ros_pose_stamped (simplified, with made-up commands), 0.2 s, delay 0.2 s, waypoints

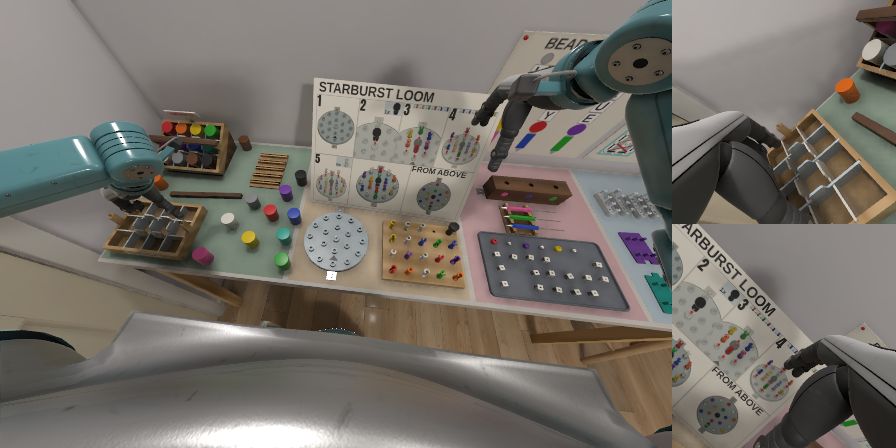R 495 -222 261, 0 0 -100, 100 0 0, 96, tips 15 -12 123, 21 106 124, 4 106 125. L 369 457 102, -3 3 -100, 2 -100 -3, 72, tips 15 12 123, 15 -105 124, 6 -44 74. Base. Camera 139 8 533, 49 6 -87, 11 -99 0
right_pose: {position: {x: 0.4948, y: -0.2222, z: 0.2609}, orientation: {x: -0.707, y: -0.707, z: 0.000, w: 0.000}}
right_gripper: {position: 0.0960}
right_thumb: {thumb_x: 0.0151, thumb_y: -0.0120, thumb_z: 0.1231}
right_index: {index_x: 0.0212, index_y: 0.1056, index_z: 0.1243}
right_middle: {middle_x: 0.0041, middle_y: 0.1063, middle_z: 0.1253}
left_pose: {position: {x: 0.3687, y: 0.4570, z: 0.1019}, orientation: {x: -1.000, y: -0.009, z: 0.017, w: 0.017}}
left_gripper: {position: 0.0717}
left_thumb: {thumb_x: 0.0153, thumb_y: 0.0121, thumb_z: 0.1230}
left_index: {index_x: 0.0155, index_y: -0.1054, index_z: 0.1238}
left_middle: {middle_x: 0.0058, middle_y: -0.0437, middle_z: 0.0743}
base: {forward: 0.0000, left: 0.0000, turn_left: 0.000}

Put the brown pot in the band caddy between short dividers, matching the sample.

right_pose: {position: {x: 0.4956, y: -0.2221, z: 0.2609}, orientation: {x: -0.707, y: -0.707, z: 0.000, w: 0.000}}
right_thumb: {thumb_x: 0.0150, thumb_y: -0.0120, thumb_z: 0.1231}
left_pose: {position: {x: 0.4188, y: 0.4448, z: 0.1254}, orientation: {x: -0.998, y: 0.058, z: 0.015, w: 0.018}}
left_gripper: {position: 0.0424}
left_thumb: {thumb_x: 0.0154, thumb_y: -0.0093, thumb_z: 0.1243}
left_index: {index_x: 0.0155, index_y: -0.0859, index_z: 0.1251}
left_middle: {middle_x: 0.0058, middle_y: -0.0437, middle_z: 0.0741}
base: {forward: -0.0001, left: 0.0007, turn_left: 0.001}
